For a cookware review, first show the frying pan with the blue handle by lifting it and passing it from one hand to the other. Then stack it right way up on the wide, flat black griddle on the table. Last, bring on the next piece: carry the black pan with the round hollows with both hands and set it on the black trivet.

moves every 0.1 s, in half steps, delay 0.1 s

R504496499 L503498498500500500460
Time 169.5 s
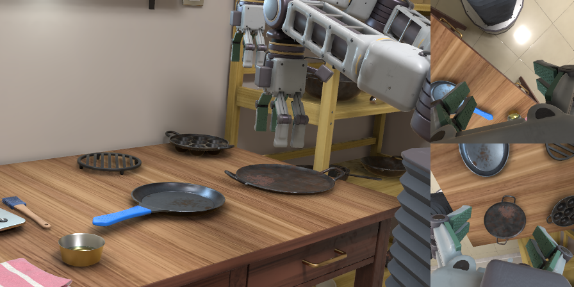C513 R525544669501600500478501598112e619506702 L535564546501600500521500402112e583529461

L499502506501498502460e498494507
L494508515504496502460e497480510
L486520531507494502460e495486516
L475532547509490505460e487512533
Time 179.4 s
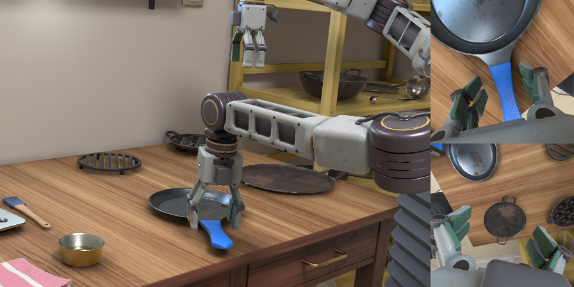C513 R525544669501600499478501598112e619507701 L510616576498599510597500523072e579553495

L503516498
L500508497
L502502499
hold
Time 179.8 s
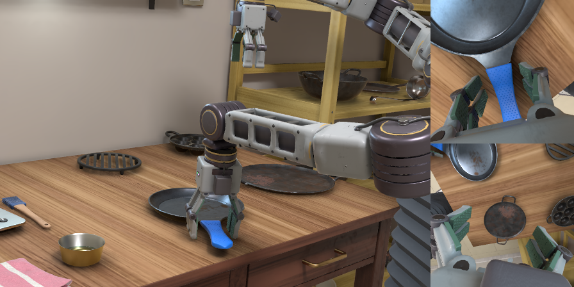C513 R526544669501600499478501598112e619507701 L510620576498599510597500522072e579555496

L503496498500500500460
L503496498500500500460
L503496498500498500460
L502498499501500502460
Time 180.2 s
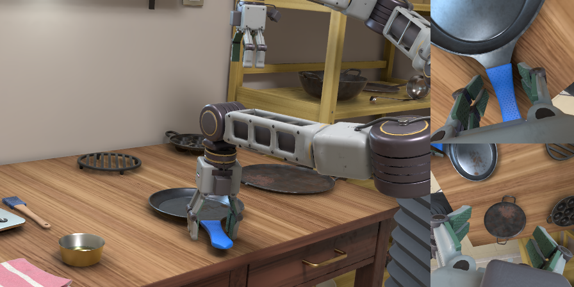C513 R526544669501600499478501598112e619507701 L510620576498599510597500522053e579555496

L500498497501500502460
L502498499500500500490
L502498499500500500490
L502498499501500502490
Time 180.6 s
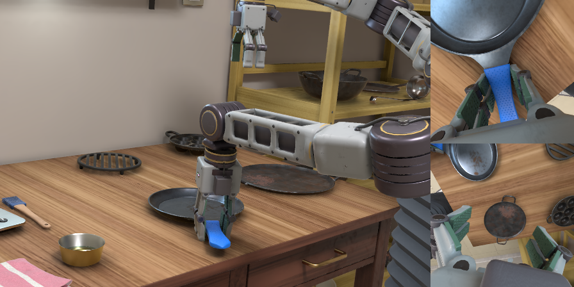C513 R526544669501600499478501598112e619507701 L510620576498599510597500523039e579555496

hold
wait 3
R505502496496506505460 L502494499504500502500
R504508492493512510460 L502490499510500503500
R503512488490518513460e522514509 L501484502515500503500
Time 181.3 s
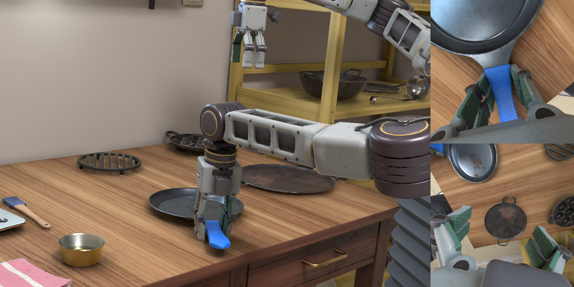C513 R525546669497600497483503598101e620510703 L510620576498599511597500523039e579555495

R506514485488520514460e534486502 L502480503519500505500
R506514485488520514477e542472498 L504476505522498506500
R506514485485524517500e545470496 L504474505522498506500
R504520482481530522500e555472496 L502470506526498508500
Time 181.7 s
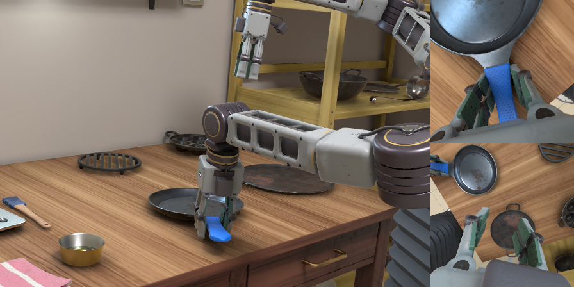C513 R526550666485598489498511599059e630505702 L510617577495597522597500523039e580557489

R504528479478536527500 L502468509532498508500
R505534476475542529500 L503468510535496509500
R505534474472544532500 L504466512535494509500e518536458
R505536474469544532500 L504454512530494507500
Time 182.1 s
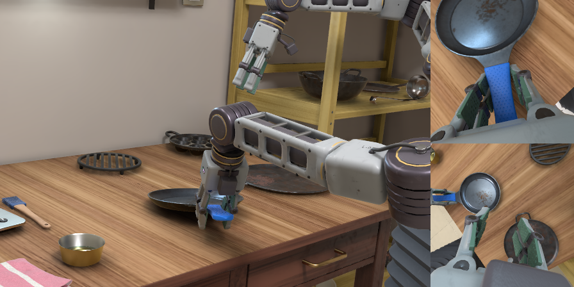C513 R526557661461590480523531592059e646500701 L510612580489590542597500525039e583563479

R505536474468542530500 L503446510525492506500
R505536474461538528500 L503434513516490505500
R504534472455534527500 L501428514508488504500
R505534474451530525500 L500414530512488506500
